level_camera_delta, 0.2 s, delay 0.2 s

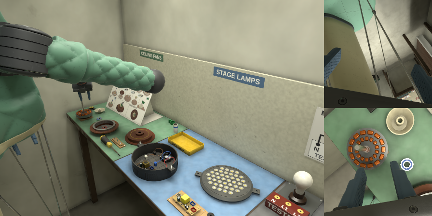R -496 524 1354, -8 94 33, 98 1 21, 38. L -746 687 1054, 48 74 -47, 86 -50 9, 110. Base. Camera 679, -1 41 91, 100 2 0

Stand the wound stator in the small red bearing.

R466492521501502499500 L500500500500500500500 B500500500
